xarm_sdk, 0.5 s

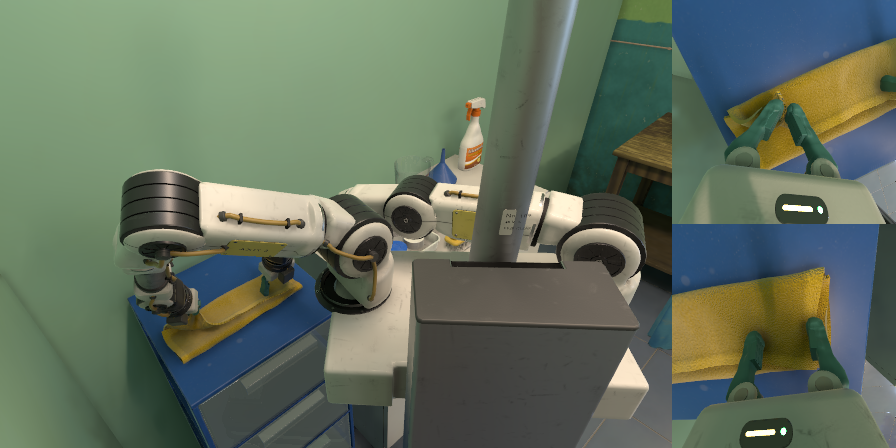R 284 397 24, 19 24 -95, 77 -63 0, 48. L 157 555 62, 52 11 -85, 18 -98 -1, 3. Camera -457 126 748, 80 12 -59, 10 -99 -6
right.set_servo_cartesian([284.4, 397.1, 24.2, -179.8, -17.9, 50.6])
right.set_gripper_position(568)
left.set_servo_cartesian([157.1, 555.1, 61.5, -179.4, -32.2, 10.3])
left.set_gripper_position(32)

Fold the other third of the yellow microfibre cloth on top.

right.set_servo_cartesian([283.8, 396.7, 23.1, -179.8, -17.8, 50.5])
left.set_servo_cartesian([141.4, 547.0, 38.7, -180.2, -34.1, 12.3])
left.set_gripper_position(0)
